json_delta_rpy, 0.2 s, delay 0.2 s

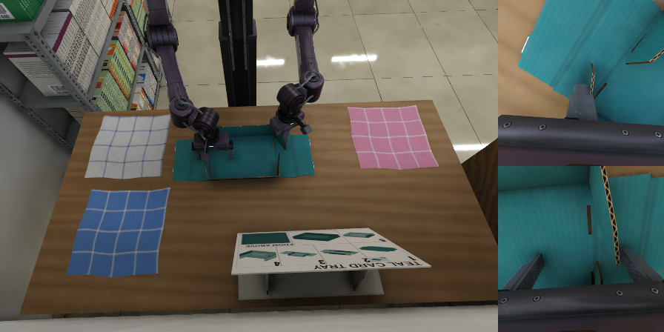R 460 -106 15, 0 0 -100, -2 -100 0, 110. L 413 151 45, -1 0 -100, 46 -89 0, 0. Base. Camera 964 12 871, -47 0 -88, 5 100 -2

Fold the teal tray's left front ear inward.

{"left": {"position": {"x": 4.1, "y": -11.3, "z": 0.0}, "rotation": {"roll": 0.0, "pitch": 0.1, "yaw": -6.1}}}
